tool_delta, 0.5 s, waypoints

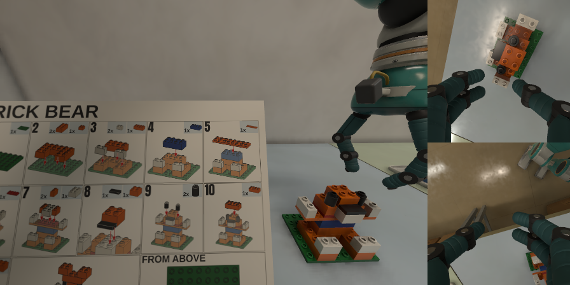R 327 75 -100, -1 100 -1, -97 -1 24, 34, tips 0 -26 145, 12 25 147, -12 24 146. L 255 129 194, 0 99 -16, -33 15 93, 33, tips 0 26 146, 12 -25 147, -12 -24 146. Base. Head 45 23. Camera 290, 0 39 92, 100 0 0

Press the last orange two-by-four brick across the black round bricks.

R500500500500500500501t500500500i500500500m500500500 L579638489496503525511t500506500i500495500m500494500 B500500500 E500500
